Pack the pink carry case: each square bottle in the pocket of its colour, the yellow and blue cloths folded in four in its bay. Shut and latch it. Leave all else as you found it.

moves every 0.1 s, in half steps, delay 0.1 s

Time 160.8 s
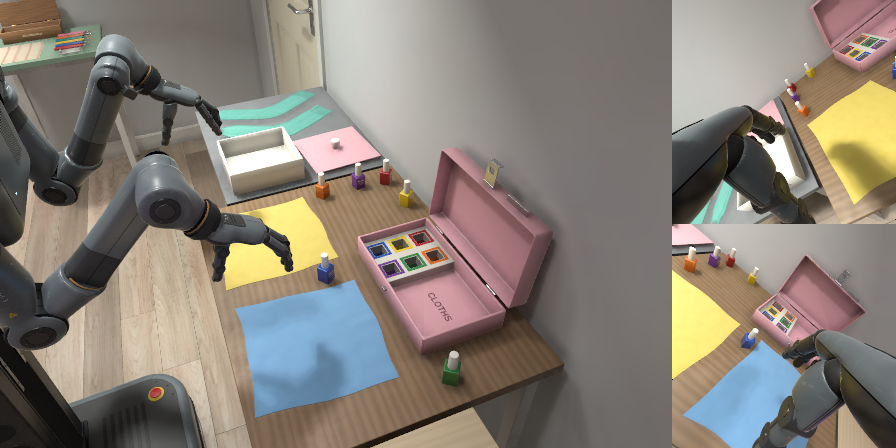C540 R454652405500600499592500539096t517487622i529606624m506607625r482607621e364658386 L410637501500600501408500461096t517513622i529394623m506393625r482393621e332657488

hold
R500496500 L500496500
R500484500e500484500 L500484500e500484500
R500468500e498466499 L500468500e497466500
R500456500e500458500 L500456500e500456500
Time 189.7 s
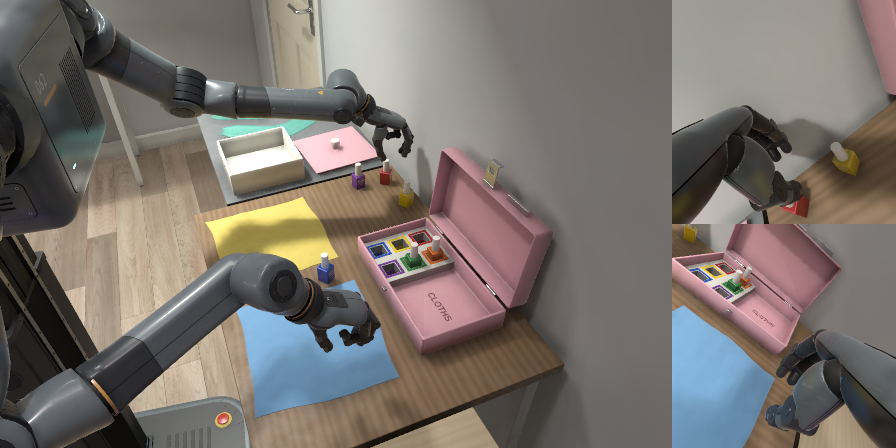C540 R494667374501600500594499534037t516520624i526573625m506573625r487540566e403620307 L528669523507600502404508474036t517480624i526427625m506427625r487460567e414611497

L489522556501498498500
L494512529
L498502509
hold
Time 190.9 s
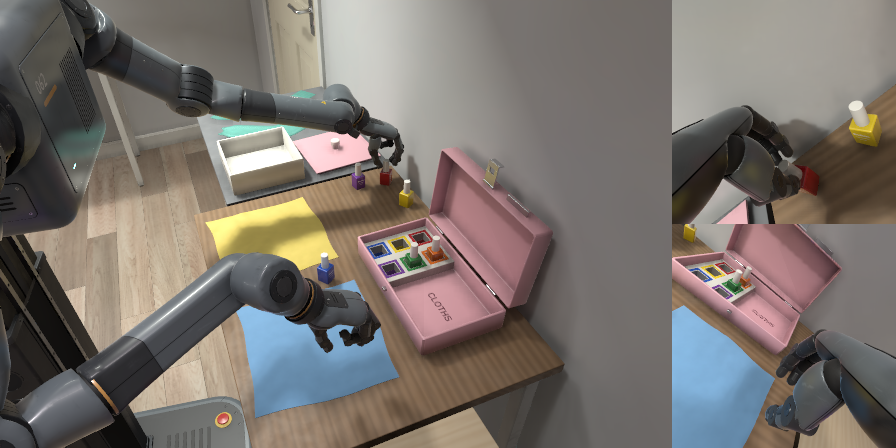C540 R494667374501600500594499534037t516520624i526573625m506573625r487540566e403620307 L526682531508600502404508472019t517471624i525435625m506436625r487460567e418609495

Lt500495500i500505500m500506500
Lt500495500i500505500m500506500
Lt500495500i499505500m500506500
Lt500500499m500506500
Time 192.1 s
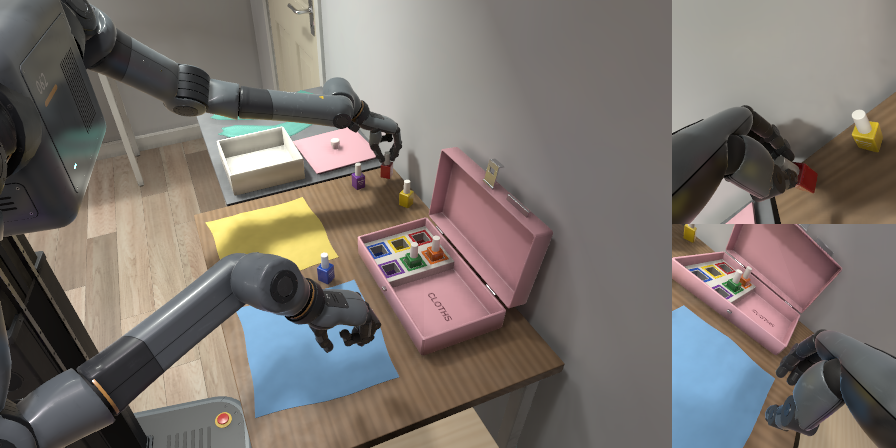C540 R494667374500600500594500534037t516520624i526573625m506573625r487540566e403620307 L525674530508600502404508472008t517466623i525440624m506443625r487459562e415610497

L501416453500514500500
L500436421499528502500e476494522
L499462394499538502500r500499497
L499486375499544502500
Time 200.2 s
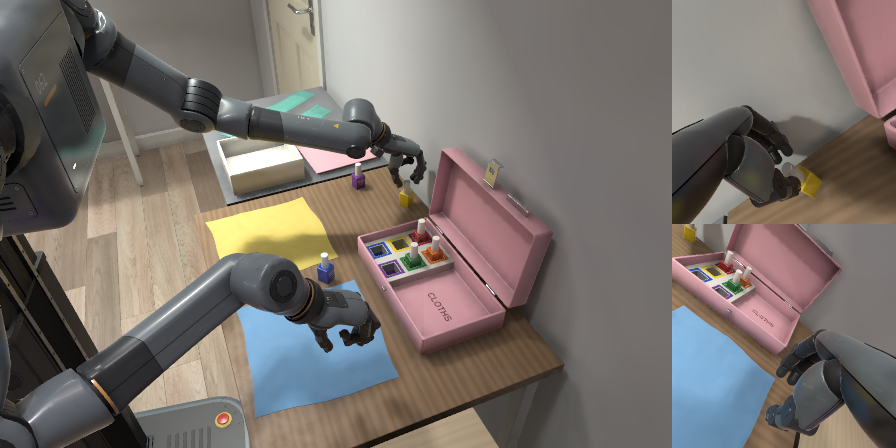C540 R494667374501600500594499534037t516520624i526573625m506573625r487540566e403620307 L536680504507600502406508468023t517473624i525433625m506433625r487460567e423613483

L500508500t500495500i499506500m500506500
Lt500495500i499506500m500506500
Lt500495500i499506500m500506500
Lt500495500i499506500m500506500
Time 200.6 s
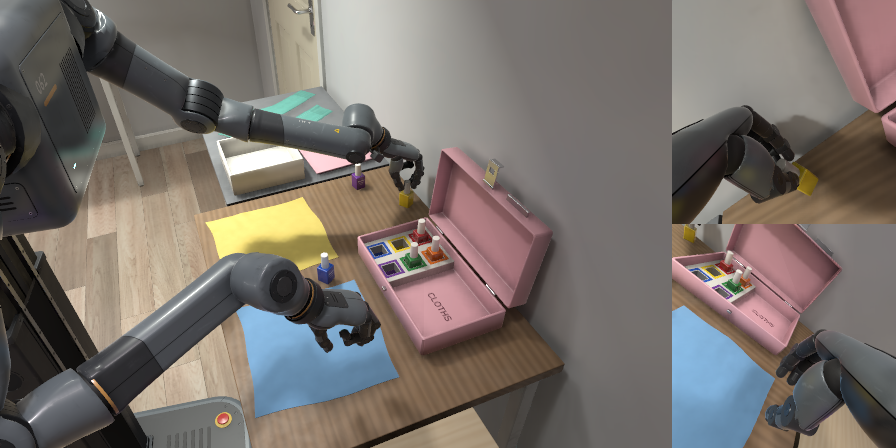C540 R494667374501600500594499534037t516520624i526573625m506573625r487540566e403620307 L536681504507600502406508468012t517468624i525440625m506439625r487460567e424613483

Lt500498499i500502499m500501499
Lt500494498i500503498m500502498r500500499
Lt501489496i500504497m500504497r500500497
Lt501488496i500505498
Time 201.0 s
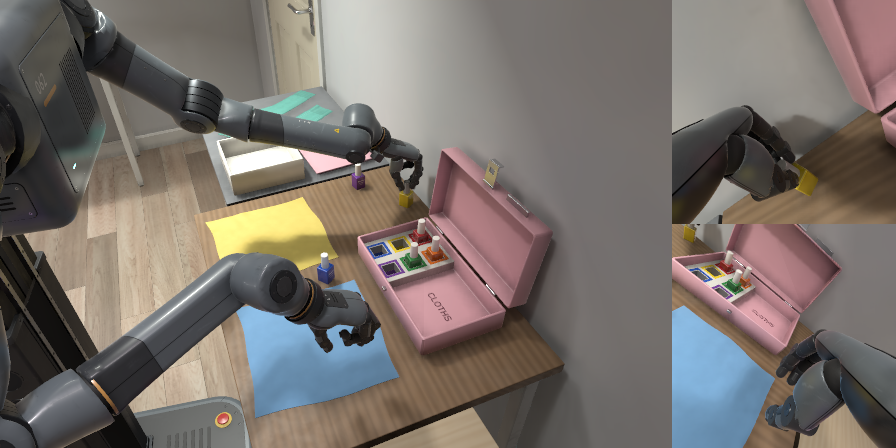C540 R494667374501600500594499534037t516520624i526573625m506573625r487540566e403620307 L536681504507600502406508468009t517468624i524442625m506441625r487460567e424613483

L500496500t501489497m500505498r500500497
L500478500t501490497r500500497
L500456500r500500497
L500434497r500500497e482500527
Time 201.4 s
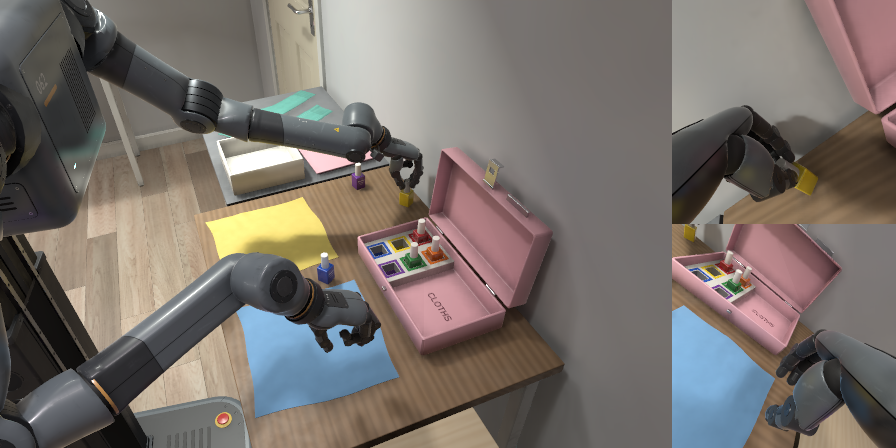C540 R494667374501600500594500534037t516520624i526573625m506573625r487540566e403620307 L536678504508600502406508468008t517466623i524442624m506441624r487460562e422613485

L498418490
L494418471500508500500r500499497
L490430447500518500500
L485454419502528501500
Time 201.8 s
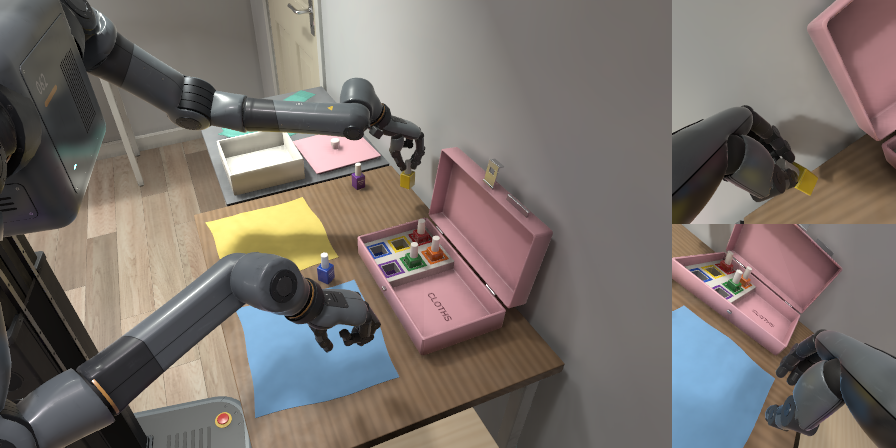C540 R494667375501600500594500534037t516520624i526573625m506573625r487540566e403620307 L535663501508600502405508470008t517466623i524442624m506441624r487460559e419613489

L481478397502538501500r500499498
L479492387499540502500
L477498385499540502500
L479508390498540499500
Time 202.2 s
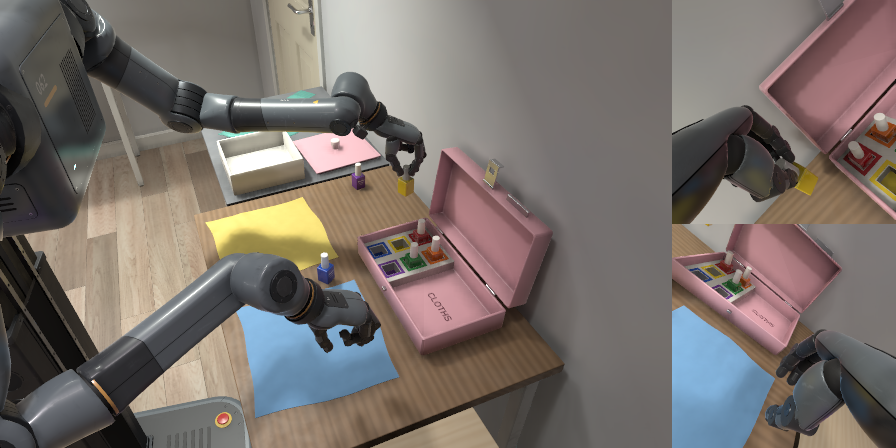C540 R494667374501600500594500534037t516520624i526573625m506573625r487540566e403620307 L531657481508600501400508495008t517466623i524442624m506441624r487458557e414616489

L481520402498538499500
L488538431499526502500
L491552461
L496554483
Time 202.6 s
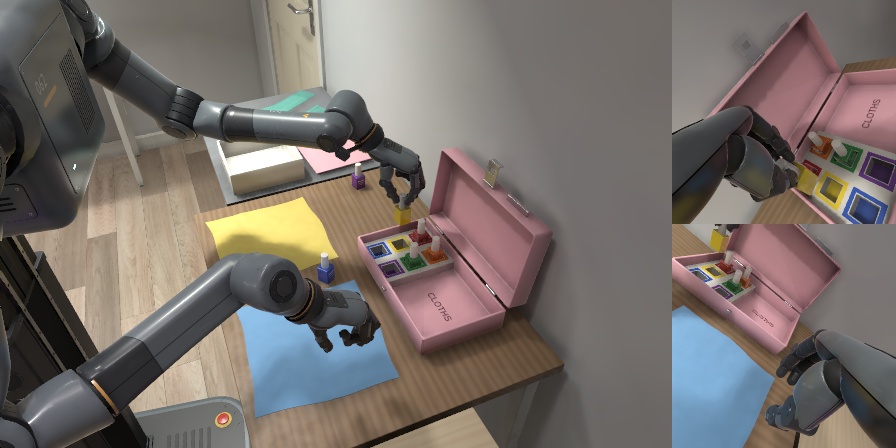C540 R494667374501600500594499534037t516520624i526573625m506573625r487540566e403620307 L527661460508600499402508520008t517466623i524442624m506441624r487458556e413618487

L498544493
L500524500
hold
hold
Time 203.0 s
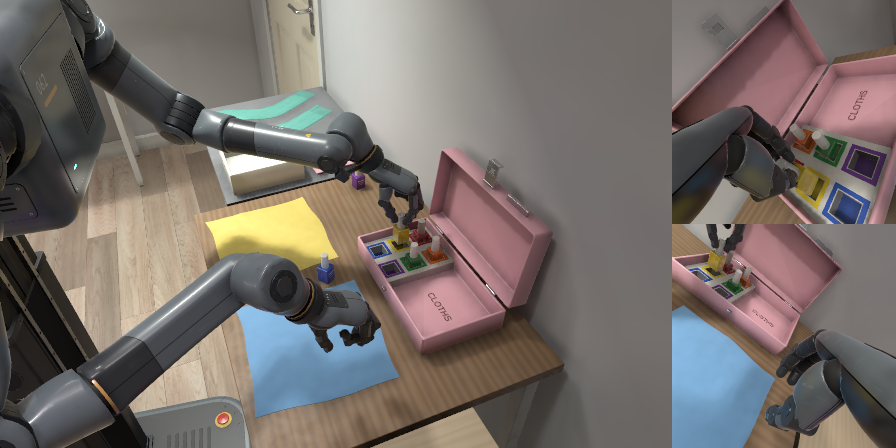C540 R494667374501600500594499534037t516520624i526573625m506573625r487540566e403620307 L527671458507600499403507521008t517466623i524442624m506441624r487458556e413619484

hold
L498502499501498498500
L497506497504492498500
L497510497504490498500
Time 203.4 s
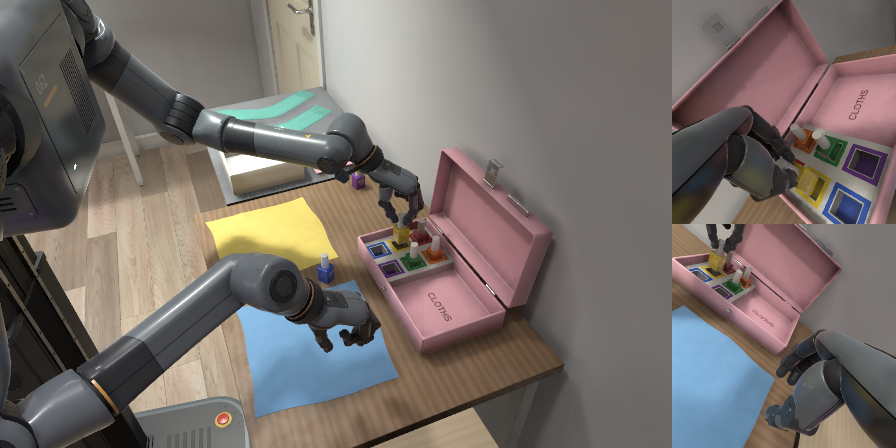C540 R494667374501600500594499534037t516520624i526573625m506573625r487540566e403620307 L527671458508600499402508521008t517466623i524442624m506441624r487458556e413620483

L498512499
L498510499501498498500
L500510500
L500510500
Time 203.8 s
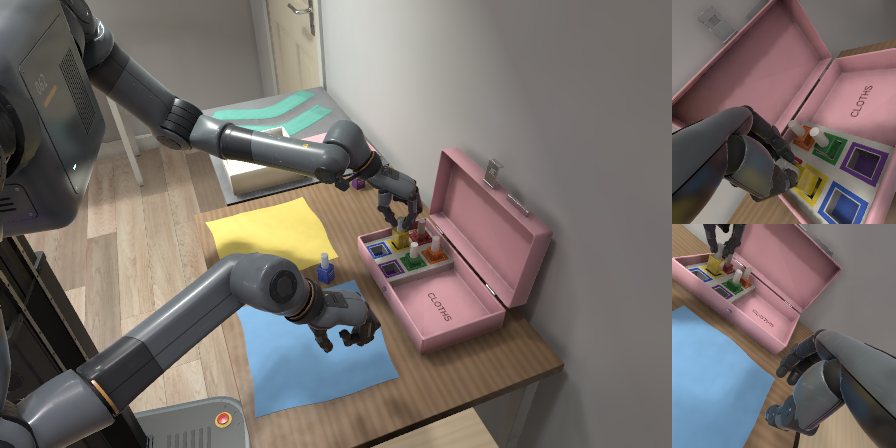C540 R494667374501600500594499534037t516520624i526573625m506573625r487540566e403620307 L526673457509600501402509516008t517466623i524442624m506441624r487458556e412621481

L500510500
L500510500
L500510500
L500510500
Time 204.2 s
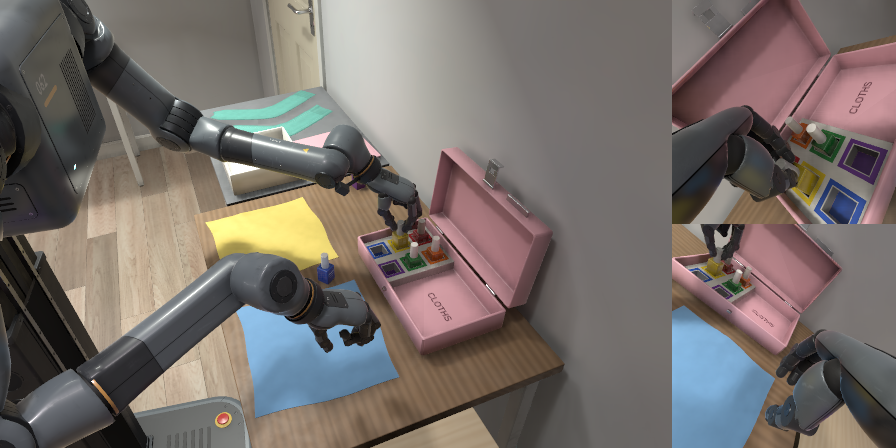C540 R494667374501600500594499534037t516520624i526573625m506573625r487540566e403620307 L527676457509600501402509516008t517466623i524442624m506441625r487458556e412621480

L500510500
L500510500
L500510500
L498508499
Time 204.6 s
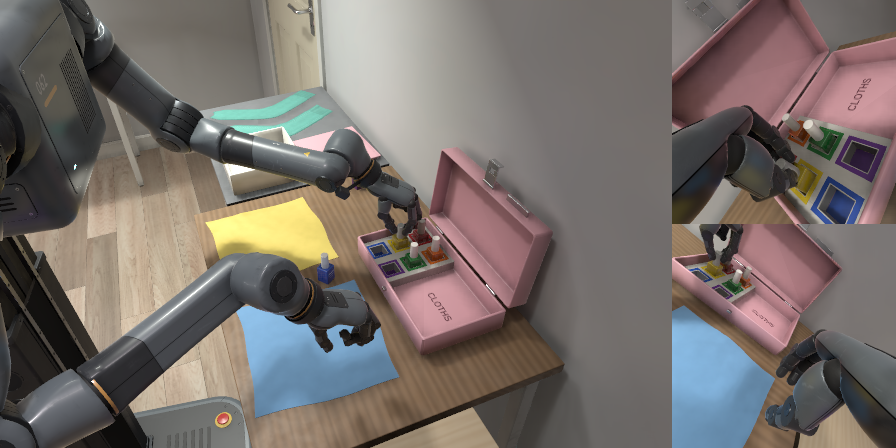C540 R494667374501600500594499534037t516520624i526573625m506573625r487540566e403620307 L527678457509600501402509516008t517466623i524442624m506441625r487458556e412621480

L498504499
hold
hold
Lt500495499i500503499m500503499
Lt500501500i500501500m500501500
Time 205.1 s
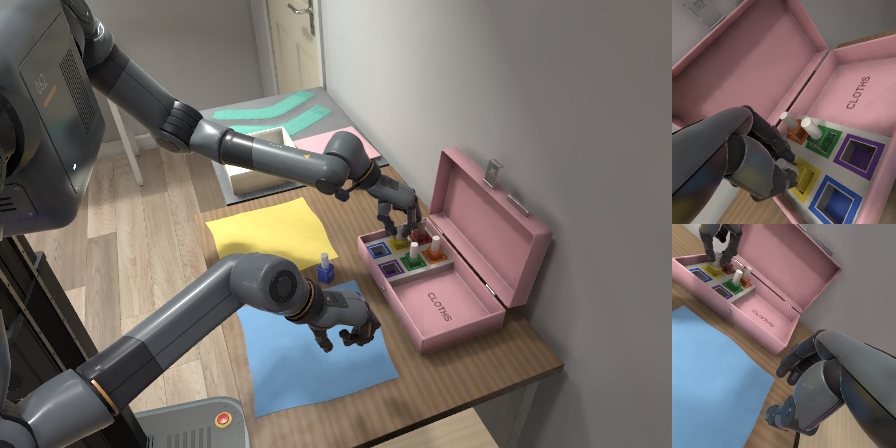C540 R494667374501600500594499534037t516520624i526573625m506573625r487540566e403620307 L526679457509600501402509516009t517467624i525442625m506441625r487458556e412622479

L500500500i500499500m500499500
Lt500501500i500498500m500498500
Lt500502500i500497500m500497500
Lt500503500i500497500m500497500
Lt500509500i501490500m500490500r500501504
Lt500511500i501488500m500488500r500502506
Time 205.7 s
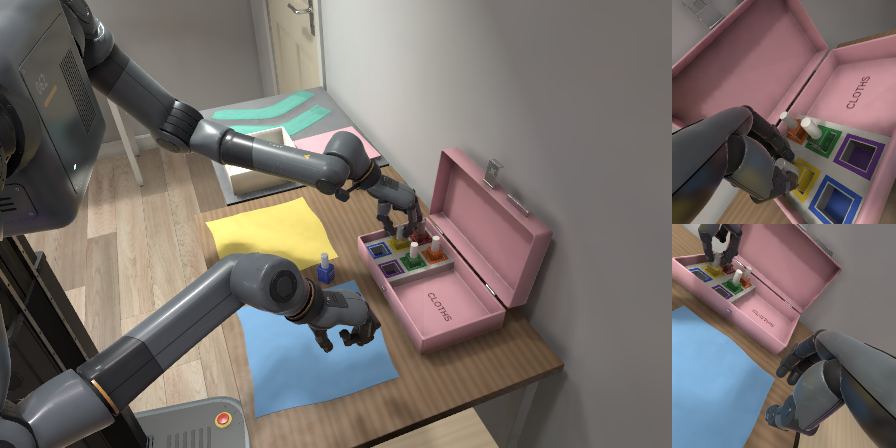C540 R494667374501600500594499534037t516520624i526573625m506573625r487540566e403620307 L526679457509600501402509516014t517469624i525439625m506438625r487458556e412622479

Lt500508500m500491500r500501508
hold
Lr500500504
Lt500501500
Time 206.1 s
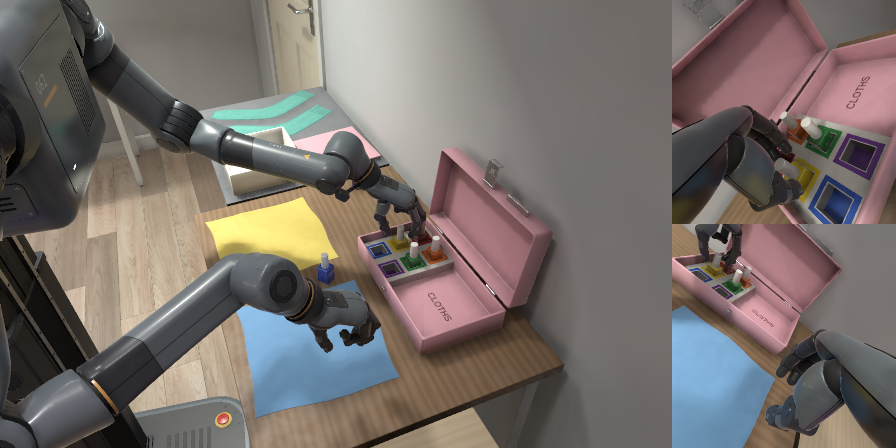C540 R494667374501600500594499534037t516520624i526573625m506573625r487540566e403620307 L526679457509600501402509516035t517479624i526427625m506427625r487460565e412622479

hold
Lr500500501
hold
L500498500
L500488500
L500472500
L498454509499498502500
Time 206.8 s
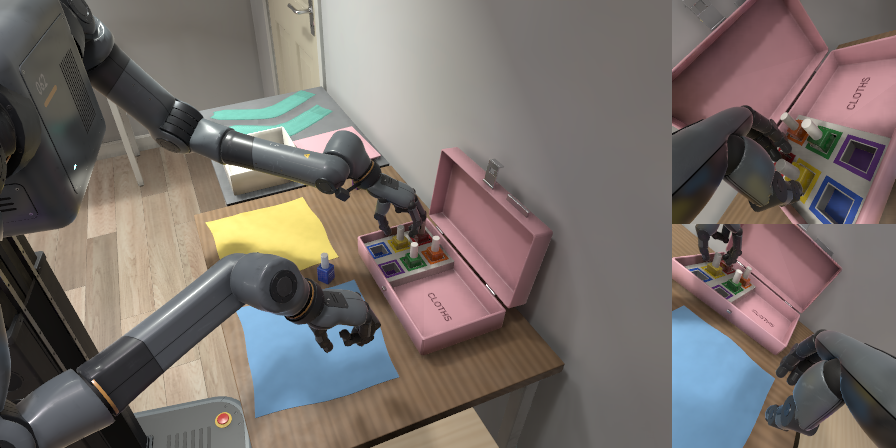C540 R494667374501600500594499534037t516520624i526573625m506573625r487540566e403620307 L527678457509600501402509516036t517479623i526427625m506427625r487460567e412621480

L495436522499496502500e494490529
L487444549500492500500e483490538
L477470585500484500500
L470492611499478502500
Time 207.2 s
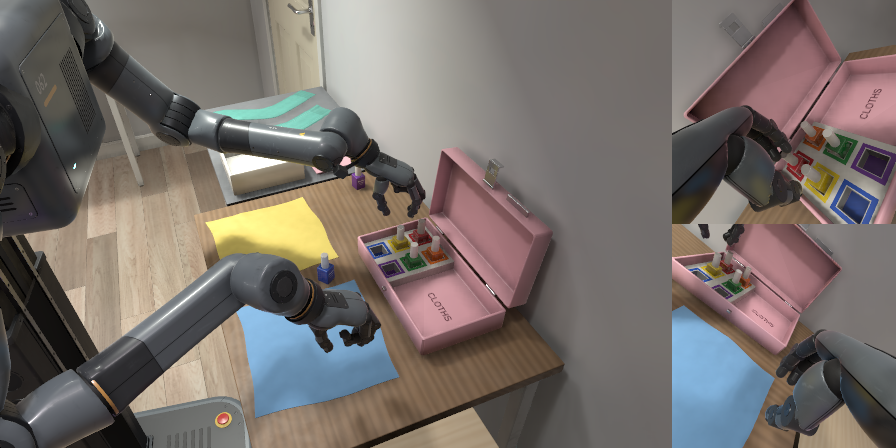C540 R494667374501600500594499534037t516520624i526573625m506573625r487540566e403620307 L525666463509600501401509512036t517479623i526427625m506427625r487460567e410620485

L468500620499476502500
L468504620499476502500
L468504620497476500500
L468504620498476499500
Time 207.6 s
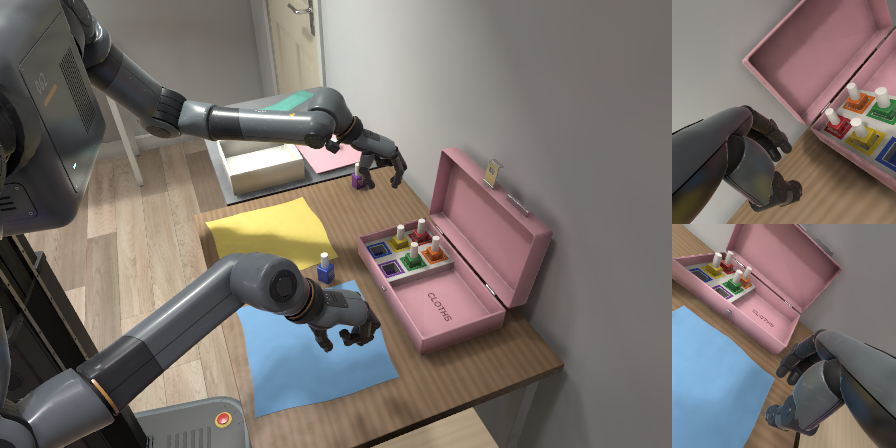C540 R494667374501600500594499534037t516520624i526573625m506573625r487540566e403620307 L518666488508600502400508495036t517479623i526427625m506427625r487460567e401619493

L468504620500476500500
L471512617500480500500
L472524610500488500500
L476528593500494500500
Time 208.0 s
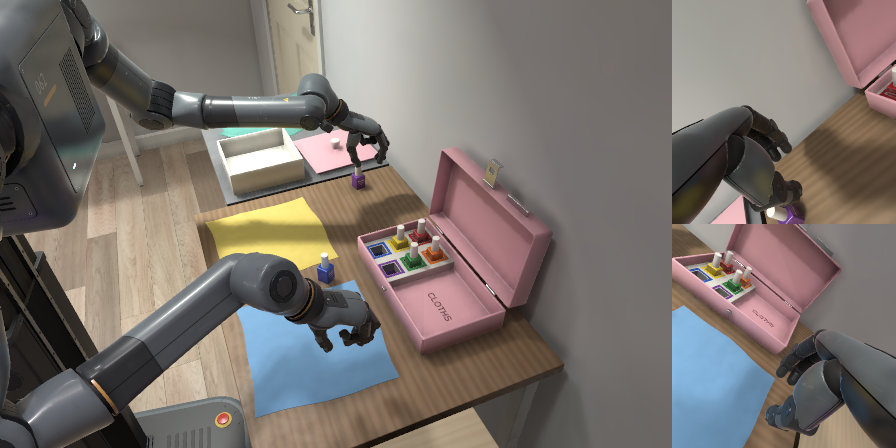C540 R494667374501600500594499534037t516520624i526573625m506573625r487540566e403620307 L511668518508600502403508477036t517479623i526427625m506427625r487460567e394616500

L482524567
L490516536
L495506515
hold
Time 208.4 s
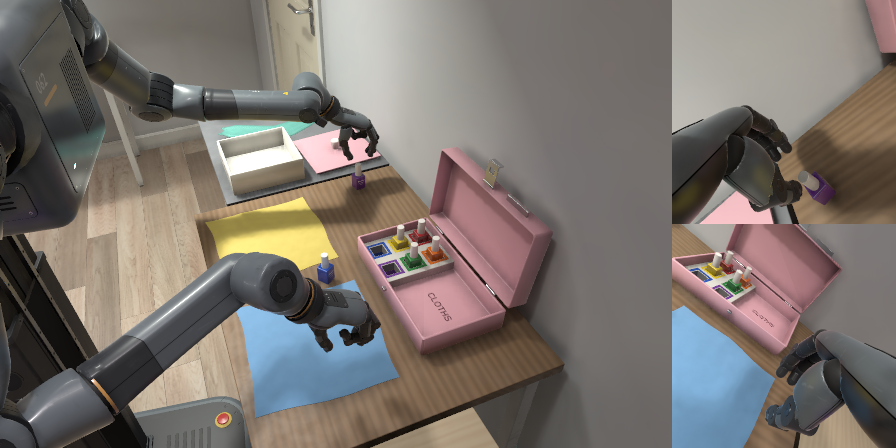C540 R494667375501600500594499534037t516520624i526573625m506573625r487540566e403620307 L507673530508600502403508475036t517479624i526427625m506427625r487460567e394615502

hold
L501500498500498500500
hold
hold
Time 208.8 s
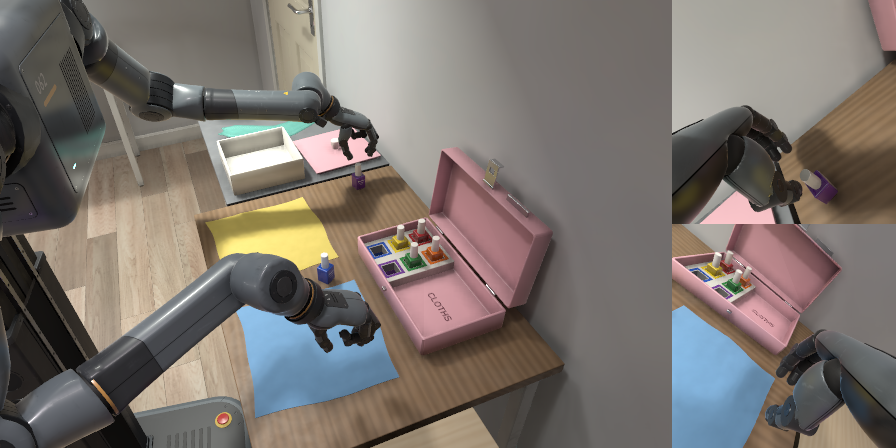C540 R494667374501600500594499534037t516520624i526573625m506573625r487540566e403620307 L507673530508600502404508475036t517479623i526427625m506427625r487460567e394615502

L498514490t500495500i500505500m500506500
L496528483
L495536485t500495500i500505500m500506500
L497534492t500496500i500505500m500506500
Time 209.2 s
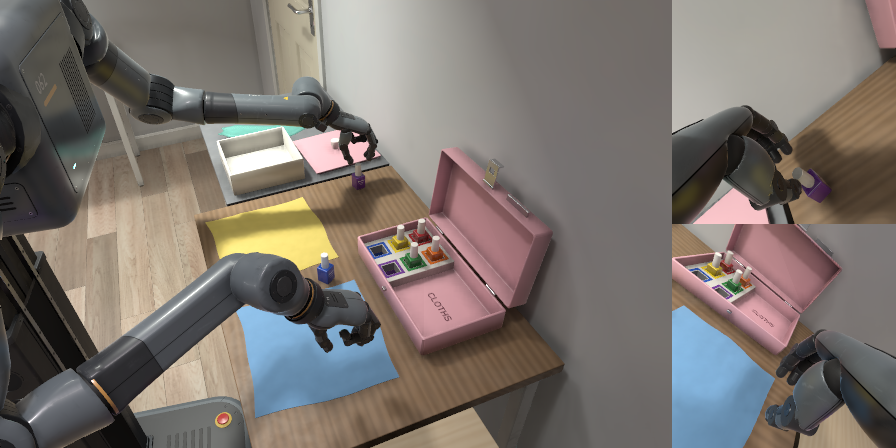C540 R494667374501600500594499534037t516520624i526573625m506573625r487540566e403620307 L507677528508600502404508475027t517475623i526431625m506432625r487460567e394616500

L498528496t500496500i500505500m500506500
L500520500t500496500i500505500m500506500
L500510500t500496500i500505500m500506500
Lt500496500i500505500m500506500
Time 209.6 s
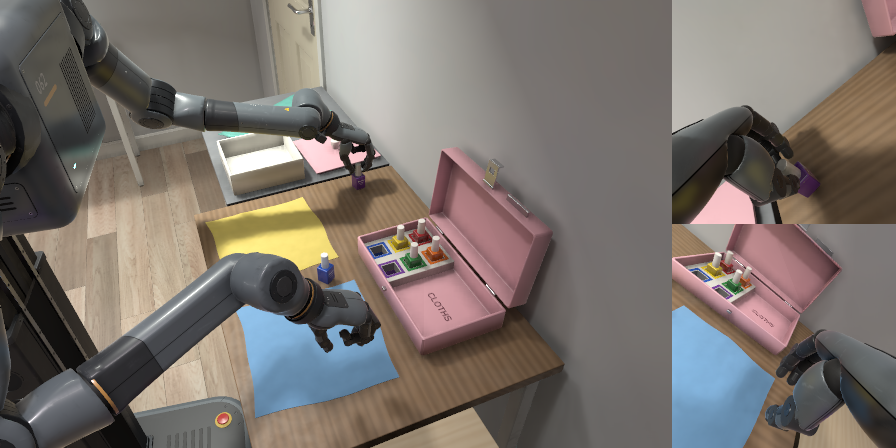C540 R494667374501600500594499534037t516520624i526573625m506573625r487540566e403620307 L507682527508600502404508475018t517472624i525436625m506438625r487460567e395617499

Lt500496500i499505500m500506500
Lt500495500i499505500m500506500
Lt500501500i499506500m500501499
Lt500496499i500502499m500502498
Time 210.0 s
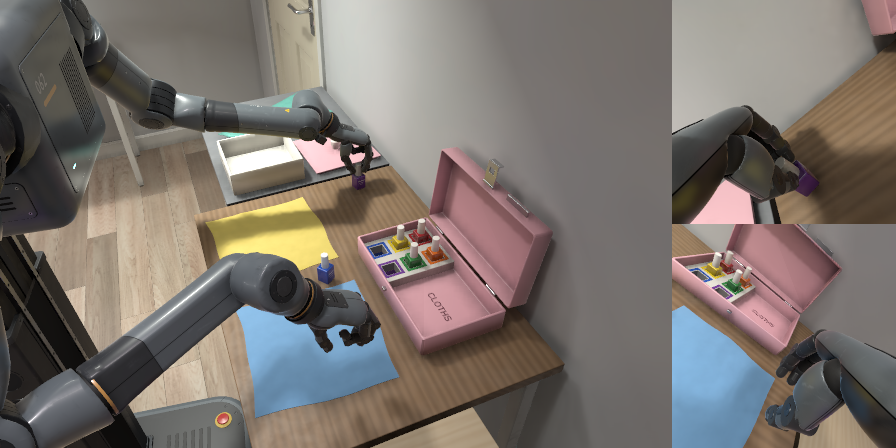C540 R494667374501600500594499534037t516520624i526573625m506573625r487540566e403620307 L507682527508600502404508475010t517469624i525441625m506444626r487460567e395617499

L500502500t501491497i500502498m500504497r500500498
Lt501487496i500502498m500505498r500500497
L500496500t501490498m500504499
L500474500t501492498r500500497
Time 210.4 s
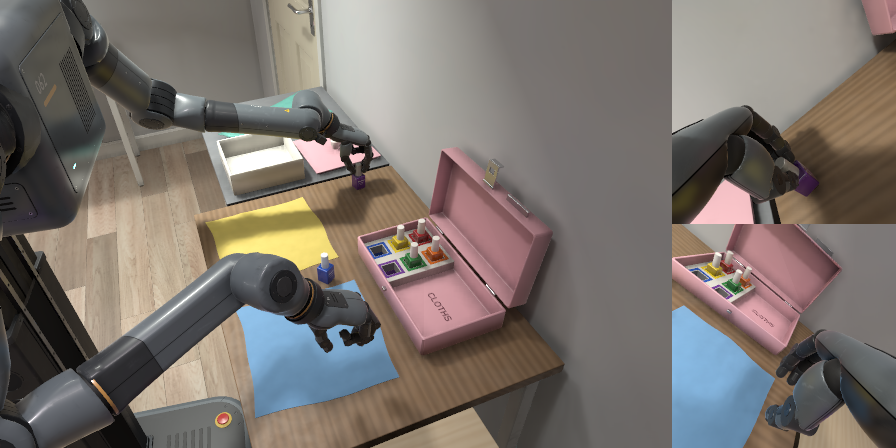C540 R494667374501600500594499534037t516520624i526573625m506573625r487540566e403620307 L507682527508600502404508475008t517468623i525442624m506444625r487460565e395617499

L500448500i500504499r500500497
L501422493
L503410481r500500497
L508418451500504500500t501491498i500505499m500505498
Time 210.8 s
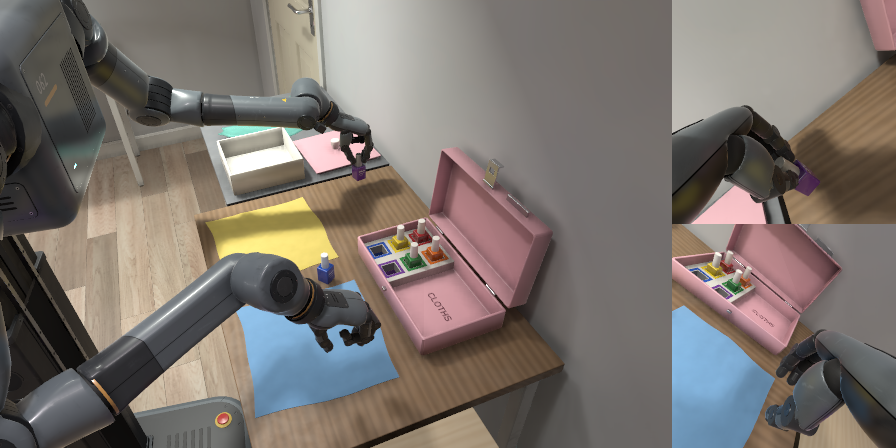C540 R494667374501600500594500534037t516520624i526573625m506573625r487540566e403620307 L507672527508600502404508474008t517468624i525442625m506444625r487460562e392616501

L514436420502506501500t501490497i500505498m500505497r500500497e500500500
L517464391500506503500t501489497m500506497r500499498
L520486375499508502500r500499498
L521498368499508502500m500505498
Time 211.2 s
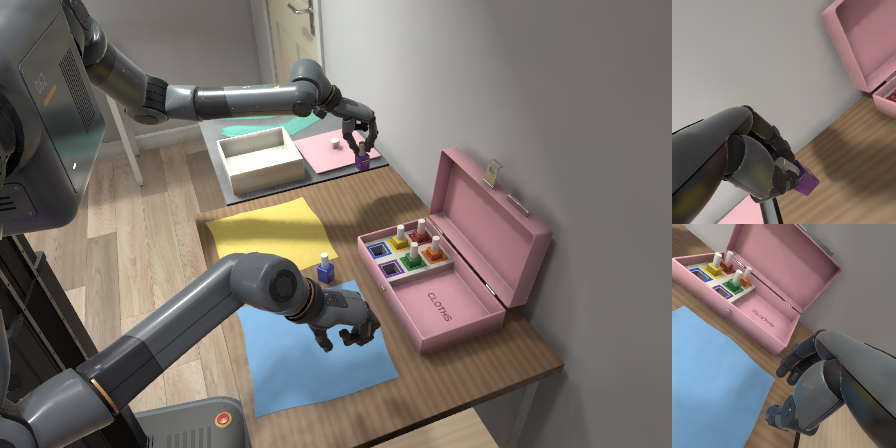C540 R494667374501600500594499534037t516520624i526573625m506573625r487540566e403620307 L509658511508600502403508477008t517468624i524442624m506445625r487460558e392617501

L520502367500508500500r500499499
L518502368500508500500
L520500369500508500500
L520500369500508500500
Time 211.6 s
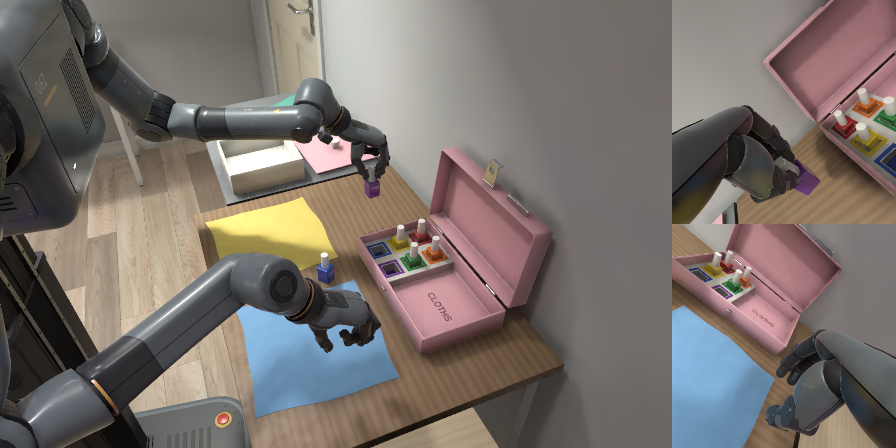C540 R494667374501600500594499534037t516520624i526573625m506573625r487540566e403620307 L513658481508600502402508483008t517468624i524442624m506445625r487458557e397622490

L520502369499506502500
L519506371499506502500
L518512378500508500500e537502450
L513532408
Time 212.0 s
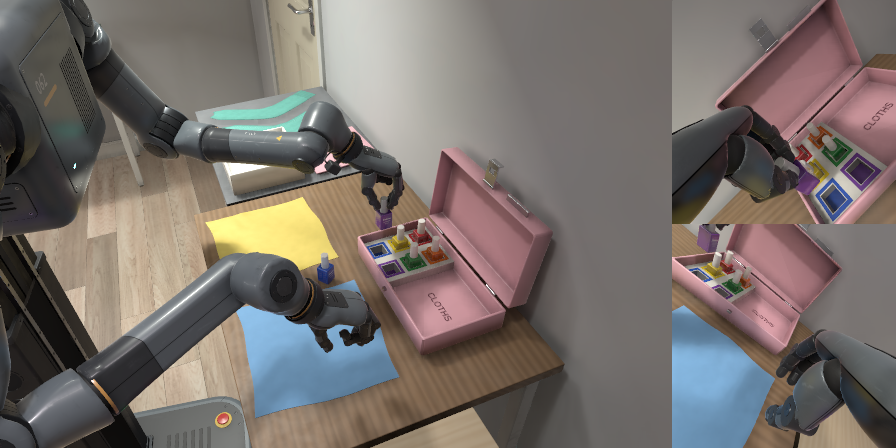C540 R494667374501600500594499534037t516520624i526573625m506573625r487540566e403620307 L518659452507600501401507488008t517468624i524442624m506445625r487458557e405625478

L508552444498502499500
L502558473498502499500e505500491
L499552492e503498503
L499530502e500500503
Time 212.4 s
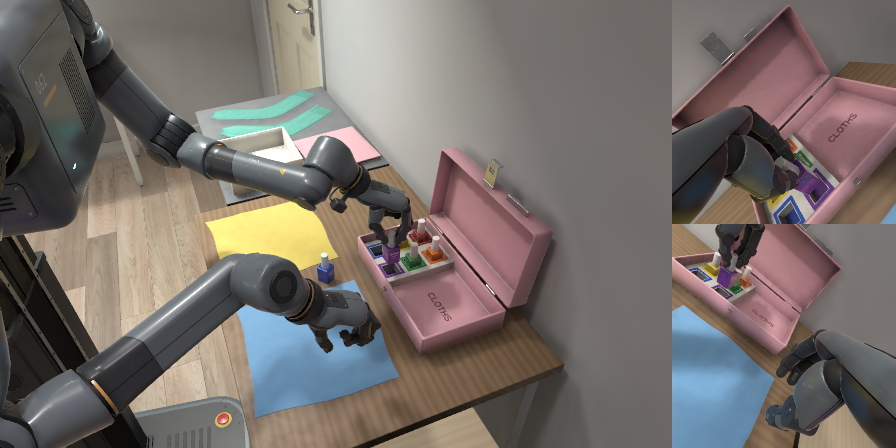C540 R494667374501600500594499534037t516520624i526573625m506573625r487540566e403620307 L520668438508600501401508491008t517468624i525442624m506445625r487458557e409625471

hold
hold
L500500500
hold
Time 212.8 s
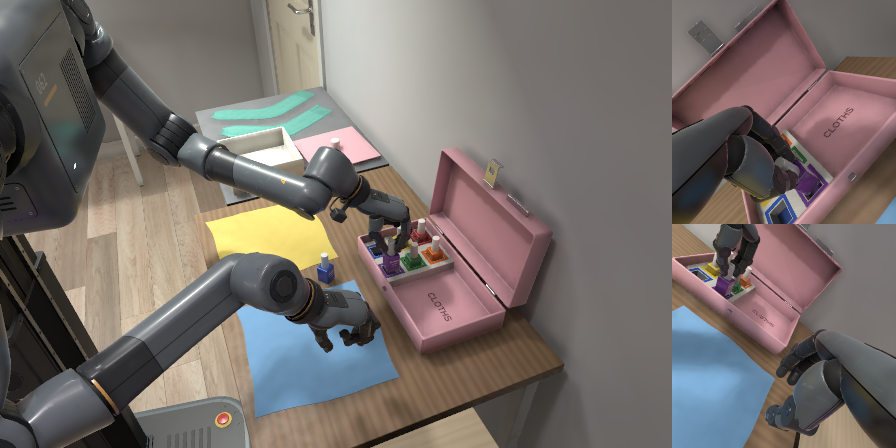C540 R494667374501600500594499534037t516520624i526573625m506573625r487540566e403620307 L520672438508600501401508491008t517468624i525442624m506445625r487458557e409625472

hold
L500502503
L500504506502498501500
L502506507
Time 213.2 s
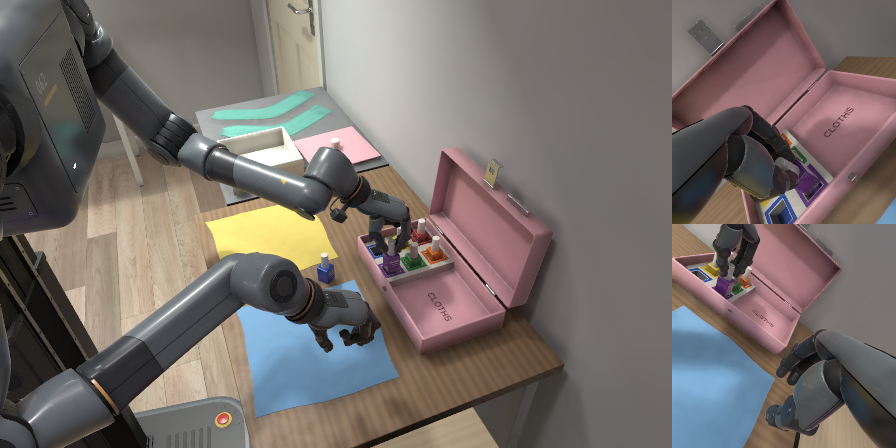C540 R494667374501600500594499534037t516520624i526573625m506573625r487540566e403620307 L520672438508600501401508491008t517468624i525442624m506445625r487458557e409625472

L503506505
L502510504
L500510500
L498508499
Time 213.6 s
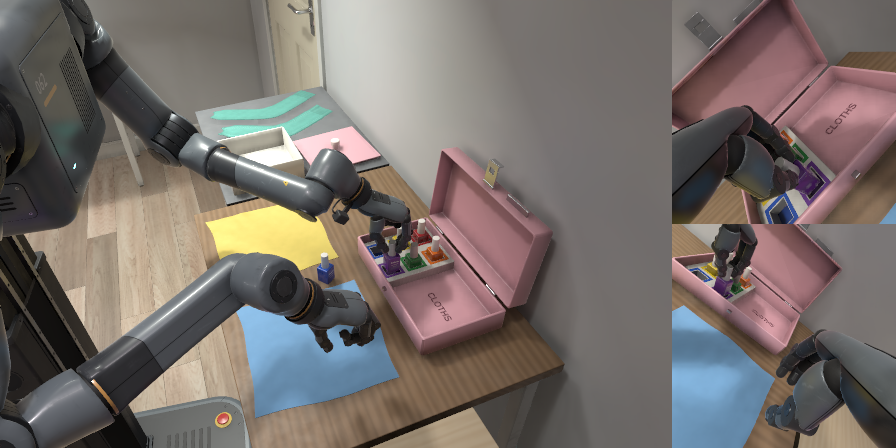C540 R494667374501600500594499534037t516520624i526573625m506573625r487540566e403620307 L521674439507600502401507490008t517468624i525442624m506445625r487458557e410624472

L500508500
L500510500
L500510500
L499510502
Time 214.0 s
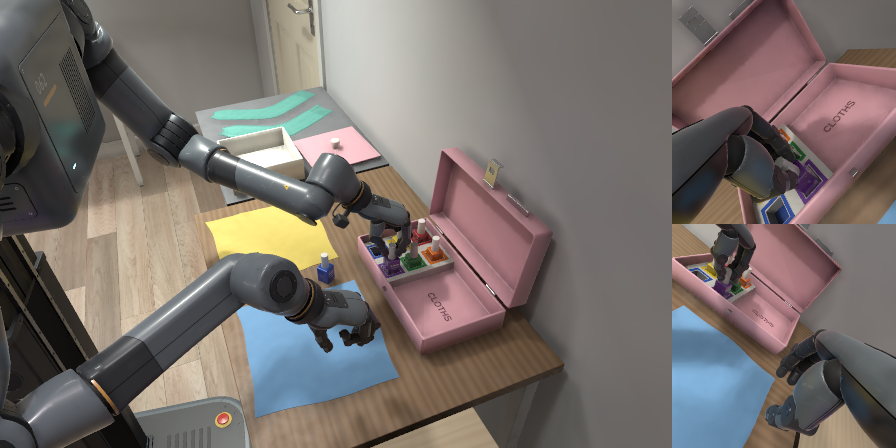C540 R494667374501600500594499534037t516520624i526573625m506573625r487540566e403620307 L521677439507600502401507491008t517468624i524442624m506445625r487458557e410625471

L500510500t500489497r500499499
L500510500
L500508500
L500510500
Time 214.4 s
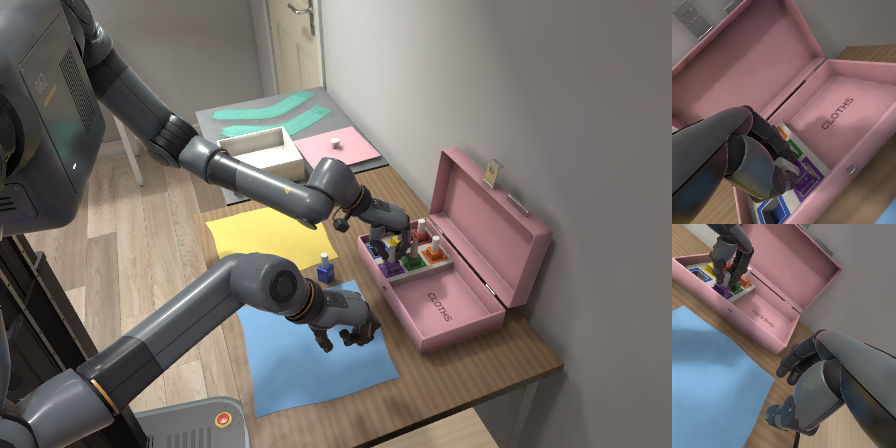C540 R494667374501600500594499534037t516520624i526573625m506573625r487540566e403620307 L521679439507600502401508491008t517468624i525442624m506445625r486457556e410625471

L500510500
L500500500
hold
L500500503
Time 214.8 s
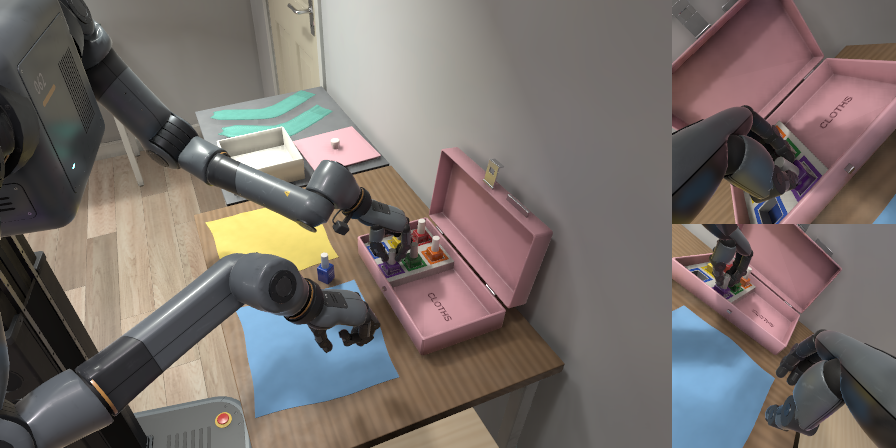C540 R494667374501600500594499534037t516520624i526573625m506573625r487540566e403620307 L520680439507600502401508491008t516468624i524442624m506445625r486457556e410625470

hold
hold
hold
Lt501490497i500504499m500504498
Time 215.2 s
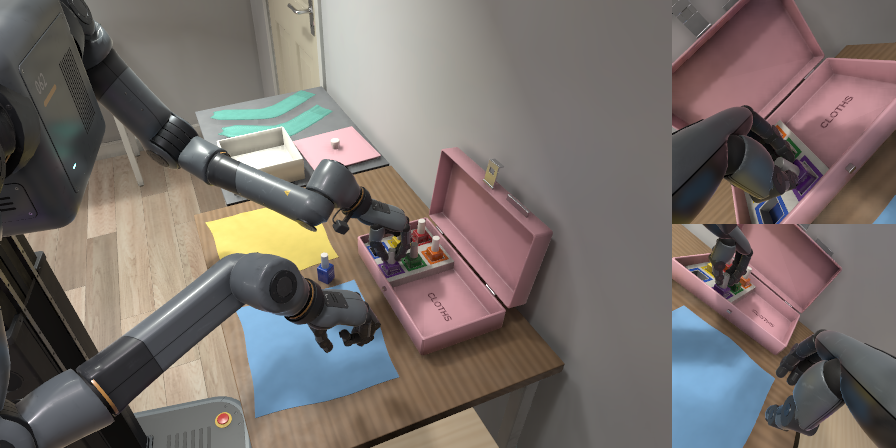C540 R494667374501600500594499534037t516520624i526573625m506573625r487540566e403620307 L520680439507600501401508490008t516468624i524442624m506445625r486457556e410625470

Lt500496499i500502500m500502499
Lt500501500i500499500m500499500e505496510
hold
Lt500502500i500498500m500498500
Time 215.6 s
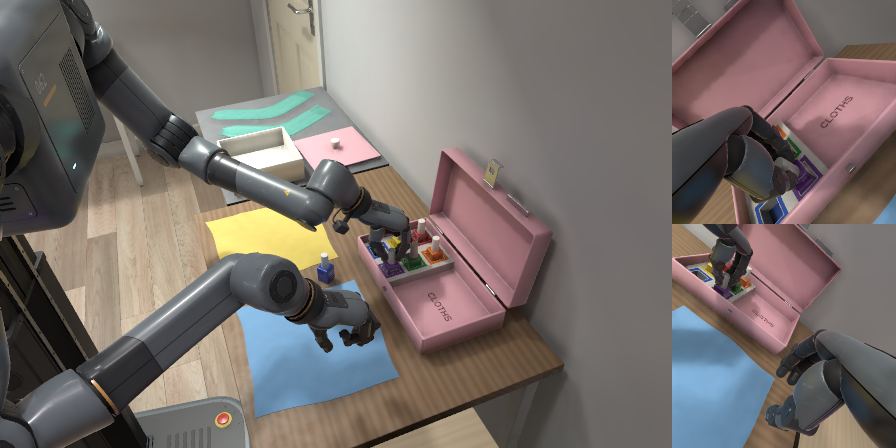C540 R494667374501600500594499534037t516520624i526573625m506573625r487540566e403620307 L520680439507600502401508491009t516469624i525441625m506444625r486457556e410624471

Lt500502500i500498500m500498500
Lt500504500i500496500m500496500
Lt500508500i501491500m500487500r500502504
L500498500t500510500i501488500m500485500r500503506
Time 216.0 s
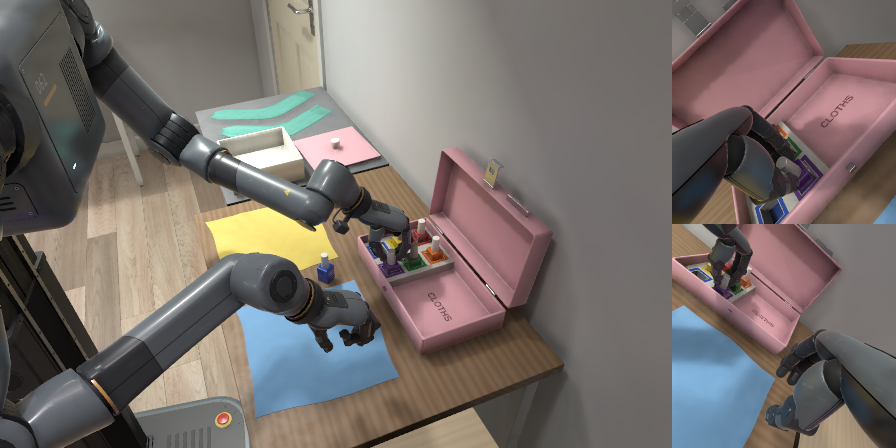C540 R494667374501600500594499534037t516520624i526573625m506573625r487540566e403620307 L520680439507600502401507490015t516471624i525439624m506442625r486457556e410624472

Lt500506500r500502507
Lr500501506
Lr500500505
hold
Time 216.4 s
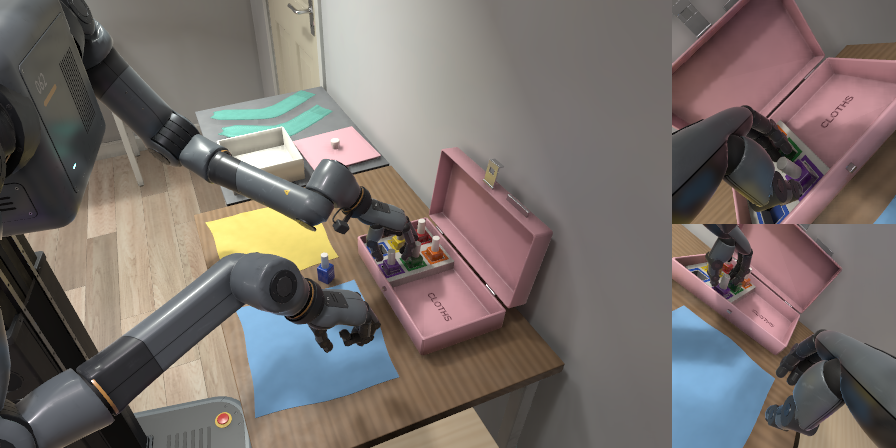C540 R494667374501600500594499534037t516520624i526573625m506573625r487540566e403620307 L520680439507600501401508491036t516479624i526427625m506427625r487460563e410624472

hold
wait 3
L500498500
L500496500
L500484500
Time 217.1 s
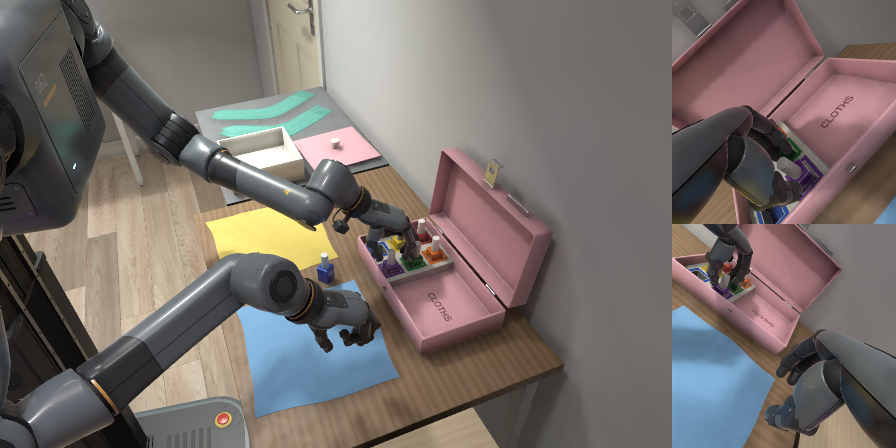C540 R494667374501600500594499534037t516520624i526573625m506573625r487540566e403620307 L521679439507600501401508491036t516480624i526427625m506427625r487460567e410624472

L500466500
L489448501500498500500
L472438502500494500500
L436460503502486501500
